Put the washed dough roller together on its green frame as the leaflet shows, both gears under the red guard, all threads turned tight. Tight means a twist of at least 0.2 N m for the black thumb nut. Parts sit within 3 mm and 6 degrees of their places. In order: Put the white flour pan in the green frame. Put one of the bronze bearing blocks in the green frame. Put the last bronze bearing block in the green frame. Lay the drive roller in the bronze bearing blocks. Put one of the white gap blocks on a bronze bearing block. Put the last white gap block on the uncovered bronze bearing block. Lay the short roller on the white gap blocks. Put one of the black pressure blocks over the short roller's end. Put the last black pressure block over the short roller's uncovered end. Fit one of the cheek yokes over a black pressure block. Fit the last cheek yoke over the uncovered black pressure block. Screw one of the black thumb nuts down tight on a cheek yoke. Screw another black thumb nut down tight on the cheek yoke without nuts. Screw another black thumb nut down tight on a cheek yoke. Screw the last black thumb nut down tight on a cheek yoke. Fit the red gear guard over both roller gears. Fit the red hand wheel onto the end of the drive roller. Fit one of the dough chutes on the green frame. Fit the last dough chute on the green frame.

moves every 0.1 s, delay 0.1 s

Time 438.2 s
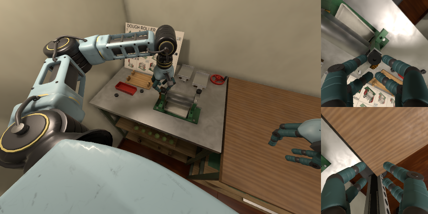C556 R596587270500600500552500414032t519476631i519524631m481524631r481475631e622550201 L503597345497599512404501471028t519522631i519478631m481489627r481509627e429549329 E529556

L492497494500443500500m500491503r500510503
L492498492500430500500m500493503r500508503
L493499490500424500500m500495502r500505502e506498501
L495499489500421500500t500501501r500503501
L497499488500421500500
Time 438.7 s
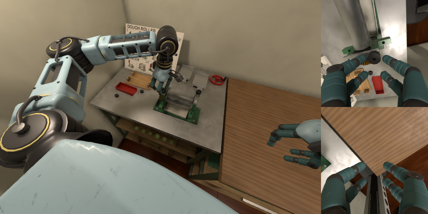C556 R596588270500600500552500414032t519476631i519524631m481524631r481475631e622550201 L500597343490599506449500414030t519522631i519477631m481479631r481521631e430550330 E529556

L499499488500420500500
L502499488500421500500m500499500r500501500
L504499490500420500500
Re499500501 L506499491500421500500e499499500
L508500492500420500500e497498499
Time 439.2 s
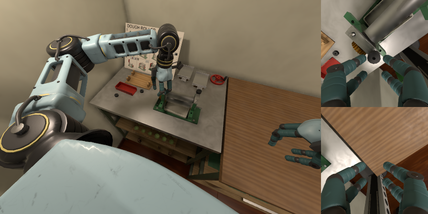C556 R596587270500600500552500414032t519476631i519524631m481524631r481475631e622550201 L500596338490599494552501415031t519524631i519477631m481477631r481523631e431549330 E529556

L509500494500421500500e497498499
L510500496499421500500e497500499
L510499499499421500500e494498498
L510499501500420500500
L509499504500420500500
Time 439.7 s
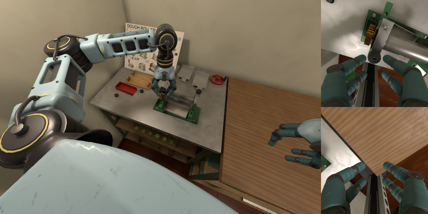C556 R596587270500600500552500414032t519476631i519524631m481524631r481475631e622550201 L504596336500599488600501507031t519524631i519477631m481477631r481523631e429549330 E529556

L508499506500421500500
L507500508500421499500
L505500509500421499500
L503500510500421500500
L500499510500421500500e497495499
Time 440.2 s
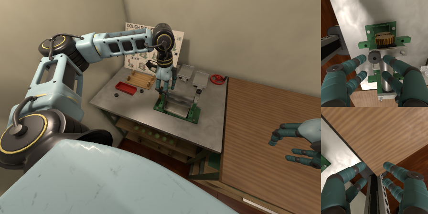C556 R596586270500600500552500414032t519476631i519524631m481524631r481475631e622550201 L508596339511599495540500592031t519524631i519477631m481477631r481523631e427548329 E529556

L498499510500420500500
L495500509500420500500
L493501508500420500500
L491502507500421500500
L490502505501425500500
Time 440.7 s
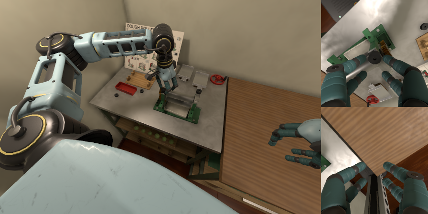C556 R596587270500600500552500414032t519476631i519524631m481524631r481475631e622550201 L507596344509599507437500578031t519524631i519477631m481477631r481523631e427547329 E529556

L493502503501445499500
L495501501501468500500
hold
L499500499500496500500
hold
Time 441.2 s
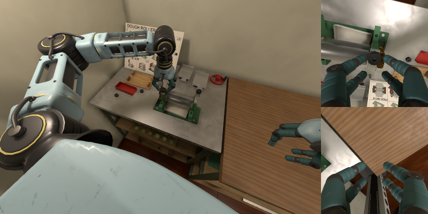C556 R596587270500600500552500414032t519476631i519524631m481524631r481475631e622550201 L505597345502599512402500520031t519524631i519477631m481477631r481523631e427547329 E529556

hold
L499499499500501500500t500494500i500506500m500505500r500495500
L500498499500503500500e500497500
L500498499500505500500t500494500i500506500m500505500r500495500e501496500
L501499499500509500500t500499499i500501499m500505500r500495500
L502500499500516500500t500497499i500503499m500501500r500499500
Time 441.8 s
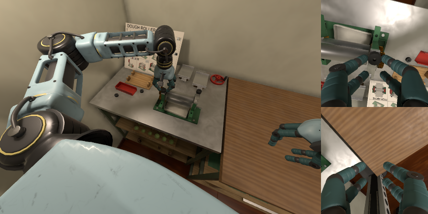C556 R596587270500600500552500414032t519476631i519524631m481524631r481475631e622550201 L505597345503599512402500520023t519520632i519480632m481481631r481519631e428546329 E529556

L503500498500525500500t500485494i500522491m500518492r500482492
L505499496500542500500t500473487i500537479m500533480r500467480
L506499494500559500500t500466480i500546466m500541469r500459469
L506499491500572500500t500469482i500544469m500529478r500471478
L506499489500577499500t500470484i500543470m500528480r500473480
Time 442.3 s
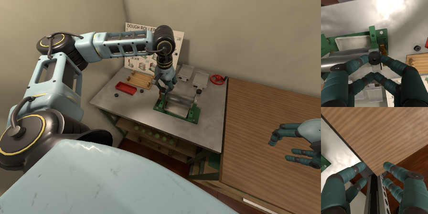C557 R596587270500600500552500414032t519476631i519524631m481524631r481475631e622550201 L507597344507599509419500559017t519517630i519483631m481495626r481505626e427546329 E529556

L504499488500579500500t500471485i500542472m500527481r500474481e500500500
L502499487500580500500m500526481
L499498487500580500500t500472485i500541473m500526482r500474482
L496499487500580500500i500540473m500525482r500475482
L494499489500580500500
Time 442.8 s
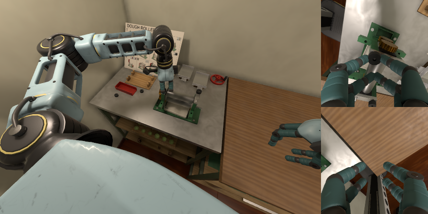C557 R596587270500600500552500414032t519476631i519524631m481524631r481475631e622550200 L508597340512599498513500599017t519517630i519483631m481495626r481505626e427547328 E529556

L492499490500580500500t499473486i500540474m500524483r500476483
L490499492500580500500
L489499494500577500500e506500502
L491499496500562500500
L493498497500546500500
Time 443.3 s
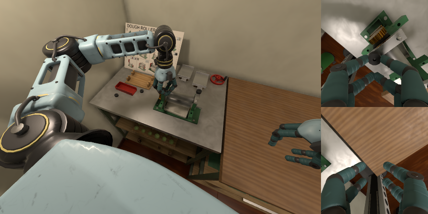C556 R596587270500600500552500414032t519476631i519524631m481524631r481475631e622550201 L505597337503599489594501534017t518517630i519483631m481495626r481505626e428549329 E529556

L494498498500533500500
L495499499500526500500
L496499499500523500500
L496499499500523499500
L496499499500523499500
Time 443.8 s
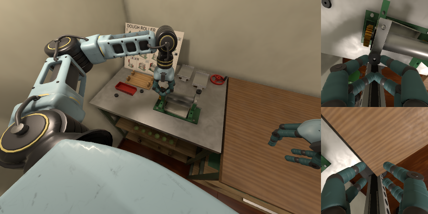C557 R596587270500600500552500414032t519476631i519524631m481524631r481475631e622550200 L503597336498599488599501487017t518516630i519483631m481495626r481505626e429549329 E529556

L496499500500523500500
L496499500500523500500t500474487i500539475m500524484r500476484
L496499500500523500500
L496499500500523500500
L496499501500523500500
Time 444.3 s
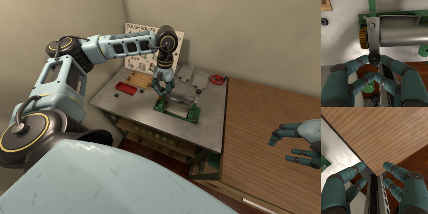C557 R596587270500600500552500414032t519476631i519524631m481524631r481475631e622550201 L502597337494599489590500457017t519516630i519483631m481495626r481505626e430549330 E529556

L496499501500523500500
L497499501500523500500
L497499501500523500500
L497499501500522499500t499475488i501538476m500523485r500477485
L497499501501518499500
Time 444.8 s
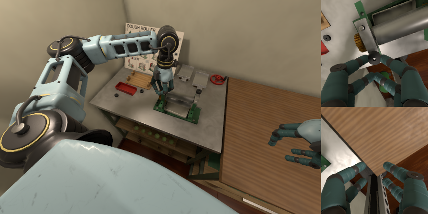C556 R596587270500600500552500414032t519476631i519524631m481524631r481475631e622550201 L501597338491599491570500429017t519516630i519483631m481495626r481505626e431550330 E529556

L498499501501514499500
L499499500500510500500
L499499500500509500500e501495500
L499499500500508500500
L499500499500499500500i501537476m500522485r500478485e501502501
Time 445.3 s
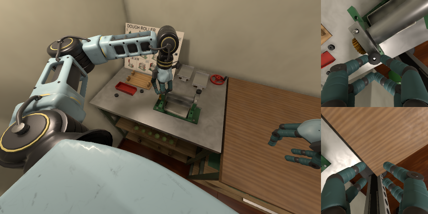C556 R596587270500600500552500414032t519476631i519524631m481524631r481475631e622550201 L500597338490599493556500417017t519516630i519483631m481495626r481505626e430549330 E529556

Le501504500
Li501537476
Li501537476
Li501537476
L499499499500501500500t499476489i501537477
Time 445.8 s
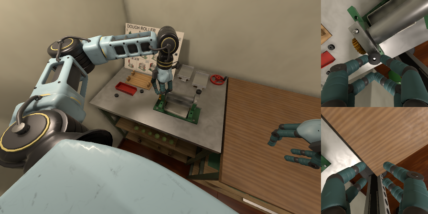C556 R596587270500600500552500414032t519476631i519524631m481524631r481475631e622550201 L500597338490599493557500418017t519516630i519483631m481495626r481505626e430550330 E529556

L499499500500505500500i501537477
L498499500500509499500i501537477
Li502537477
Li502537477
L499499499500503500500i502537477
Li502537477r500478486
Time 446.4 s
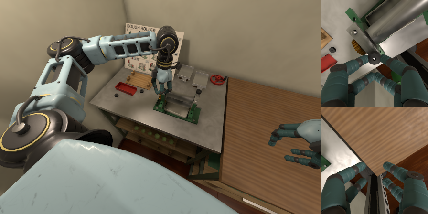C556 R596587270500600500552500414032t519476631i519524631m481524631r481475631e622550201 L500597338490599494551500414017t520516630i519483631m481495626r481505626e430550330 E529556

Li502537477m500522486
Li502537477
Lt499482493i502530485m500517490r500483490
Lt500494498i501511496m500506497r500494497
Lt500501500i500499500m500499500r500501500
Lt500503500i500497500m500497500r500503500
Lt500505500i500495500m500495500r500505500
Lt499507500i500494499m500488502r500512502
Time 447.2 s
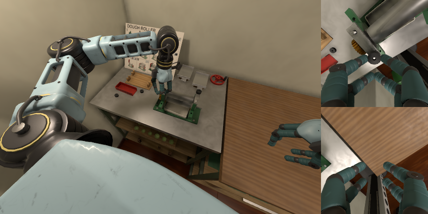C556 R596587270500600500552500414032t519476631i519524631m481524631r481475631e622550201 L500597338489599494550500413022t520519631i519480631m481493627r481507627e430550330 E529556

Lt499505500m500487503r500513503
Lt499502500i500498500m500488503r500512503
Lr500508502
Lm500495502
L499499500r500503501
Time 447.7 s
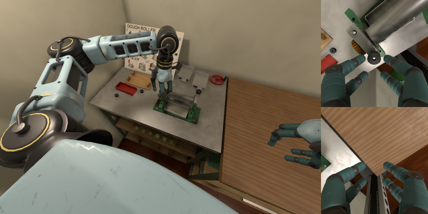C556 R596587270500600500552500414032t519476631i519524631m481524631r481475631e622550201 L500597338489599494550500413033t519524631i519475631m481479630r481521630e430550330 E529556

L499497500
L499495500
L499490499
L499486499t500500501
L499482499
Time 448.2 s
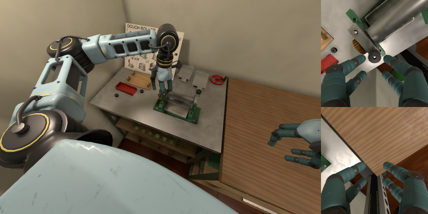C556 R596587270500600500552500414032t519476631i519524631m481524631r481475631e622550201 L500595339490599494550500413032t519524631i519476631m481476631r481524631e430549330 E529556

L499481499
L500485499
hold
hold
hold
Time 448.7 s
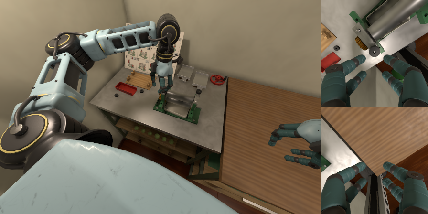C556 R596587270500600500552500414032t519476631i519524631m481524631r481475631e622550201 L500590339489599494550500413032t519524631i519476631m481476631r481524631e431547330 E529556

hold
L498491500500498500500t500501500i500499500m500499500r500501500
L498484501500496500500e499489499
L496486504500489500500e497486498
L493494507499482501500e496491498
L490504512498472501500e494498498
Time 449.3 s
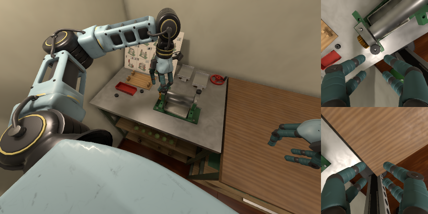C556 R596587270500600500552500414032t519476631i519524631m481524631r481475631e622550201 L500586339490599494553500415034t519525631i519475631m481475631r481524631e431545330 E529556

L487511516498464501500e490503497
L485515519497458502500
L483516519497455502500
L483517520497454502500
L483518519498454502500
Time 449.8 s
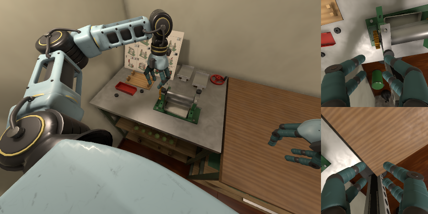C556 R596587270500600500552500414032t519476631i519524631m481524631r481475631e622550201 L495590345493599486586499449034t519525631i519475631m481475631r481525631e427545329 E529556

L483519520498454501500
L483519520498453500500
L483521520497453499500
L483522519497453499500
L483523519497454499500
